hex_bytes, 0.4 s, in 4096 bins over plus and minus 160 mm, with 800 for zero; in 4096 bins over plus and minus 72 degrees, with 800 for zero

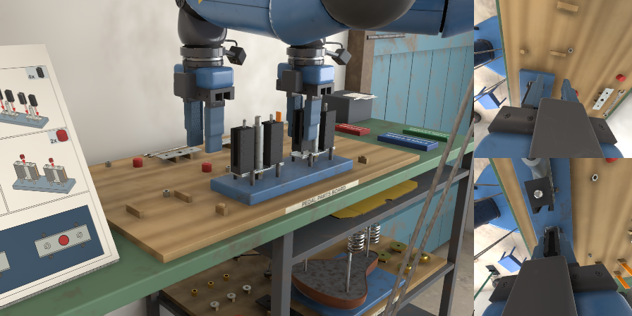R 122 215 856, 0 100 0, -69 0 73, 27. L -53 207 752, 0 100 1, -67 -1 74, 38. Base. Camera 311, 0 30 95, 100 -1 0

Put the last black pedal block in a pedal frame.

8007FF8668047FE800988800800800800800800988800800800
